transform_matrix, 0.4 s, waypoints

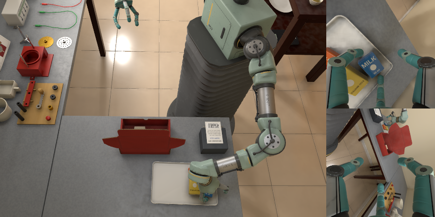R 434 -278 274, 11 87 -47, 87 14 48, 89, tips 0 -53 147, 45 26 147, -45 26 147. L 361 587 42, -33 24 -91, -74 54 41, 89, tips 0 52 146, 45 -26 147, -45 -26 147. Base. Camera 697 699 1236, -21 -42 -88, -92 39 4
right matrix: -0.483 0.868 0.115 0.434 0.464 0.142 0.875 -0.278 0.743 0.475 -0.471 0.274; gripper: 0.089; thumb: 0.000 -0.053 0.147; index: 0.045 0.026 0.147; middle: -0.045 0.026 0.147
left matrix: -0.590 -0.737 -0.331 0.361 -0.808 0.538 0.242 0.587 0.000 0.410 -0.912 0.042; gripper: 0.089; thumb: 0.000 0.052 0.146; index: 0.045 -0.026 0.147; middle: -0.045 -0.026 0.147
base: 0.000 0.000 0.000

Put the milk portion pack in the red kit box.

right matrix: -0.483 0.868 0.114 0.434 0.463 0.142 0.875 -0.278 0.743 0.475 -0.471 0.274; thumb: 0.000 -0.052 0.147; index: 0.045 0.027 0.147; middle: -0.045 0.027 0.147
left matrix: -0.592 -0.736 -0.328 0.361 -0.806 0.539 0.244 0.587 -0.003 0.409 -0.912 0.031; thumb: 0.000 0.053 0.146; index: 0.046 -0.027 0.147; middle: -0.046 -0.026 0.147
